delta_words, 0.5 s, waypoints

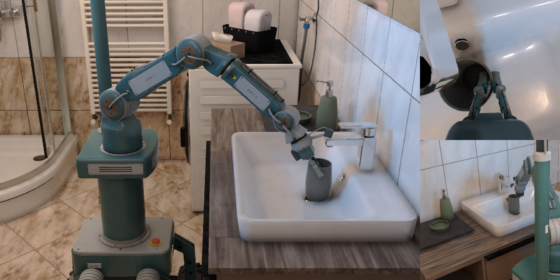R 341 716 1415, 54 81 -22, -26 -9 -96, 6. Base. Camera 787, 0 39 92, 100 1 0

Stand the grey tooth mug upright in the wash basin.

R down 2 tipaway 0 open 38 B500500500
